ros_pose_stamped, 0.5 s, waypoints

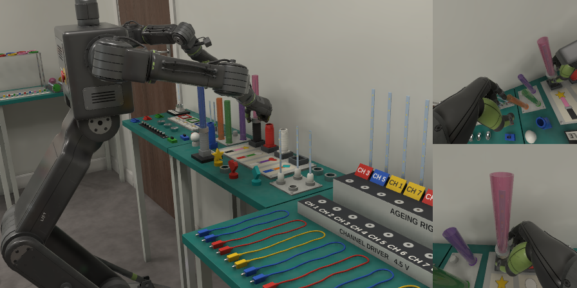R 596 113 860, 7 56 -82, 99 -14 -1, 24, tips 15 20 124, 15 75 125, 6 43 74, -10 40 66, -22 40 59. L 473 239 985, 0 0 -100, -92 -39 0, 20, tips 15 -22 124, 15 -72 125, 6 -43 74, -10 -40 66, -21 -39 59. Base. Camera -183 -1518 1352, 34 89 -31, 93 -37 -6
right_pose: {position: {x: 0.5963, y: 0.1129, z: 0.8604}, orientation: {x: -0.721, y: -0.626, z: -0.221, w: 0.198}}
right_gripper: {position: 0.0241}
right_thumb: {thumb_x: 0.0147, thumb_y: 0.0199, thumb_z: 0.1238}
right_index: {index_x: 0.0147, index_y: 0.0746, index_z: 0.1253}
right_middle: {middle_x: 0.0063, middle_y: 0.0434, middle_z: 0.0737}
right_ring: {ring_x: -0.0095, ring_y: 0.0402, ring_z: 0.0659}
right_little: {little_x: -0.0217, little_y: 0.0396, little_z: 0.0591}
left_pose: {position: {x: 0.4731, y: 0.2386, z: 0.9850}, orientation: {x: 0.833, y: -0.553, z: -0.001, w: 0.002}}
left_gripper: {position: 0.0204}
left_thumb: {thumb_x: 0.0152, thumb_y: -0.0222, thumb_z: 0.1239}
left_index: {index_x: 0.0151, index_y: -0.0718, index_z: 0.1250}
left_middle: {middle_x: 0.0061, middle_y: -0.0435, middle_z: 0.0739}
left_ring: {ring_x: -0.0100, ring_y: -0.0400, ring_z: 0.0662}
left_little: {little_x: -0.0210, little_y: -0.0394, little_z: 0.0594}
base: {forward: 0.0000, left: 0.0000, turn_left: 0.000}

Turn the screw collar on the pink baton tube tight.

right_pose: {position: {x: 0.5977, y: 0.1136, z: 0.8615}, orientation: {x: -0.609, y: -0.735, z: -0.187, w: 0.233}}
right_gripper: {position: 0.0171}
right_thumb: {thumb_x: 0.0147, thumb_y: 0.0239, thumb_z: 0.1248}
right_index: {index_x: 0.0147, index_y: 0.0696, index_z: 0.1253}
right_middle: {middle_x: 0.0062, middle_y: 0.0434, middle_z: 0.0733}
right_ring: {ring_x: -0.0095, ring_y: 0.0402, ring_z: 0.0660}
right_little: {little_x: -0.0216, little_y: 0.0396, little_z: 0.0591}
left_pose: {position: {x: 0.4732, y: 0.2396, z: 0.9850}, orientation: {x: 0.836, y: -0.549, z: 0.000, w: 0.000}}
left_gripper: {position: 0.0209}
left_thumb: {thumb_x: 0.0149, thumb_y: -0.0226, thumb_z: 0.1239}
left_index: {index_x: 0.0150, index_y: -0.0709, index_z: 0.1250}
left_middle: {middle_x: 0.0060, middle_y: -0.0437, middle_z: 0.0742}
left_ring: {ring_x: -0.0101, ring_y: -0.0400, ring_z: 0.0663}
left_little: {little_x: -0.0209, little_y: -0.0383, little_z: 0.0580}
base: {forward: 0.0001, left: -0.0002, turn_left: 0.000}
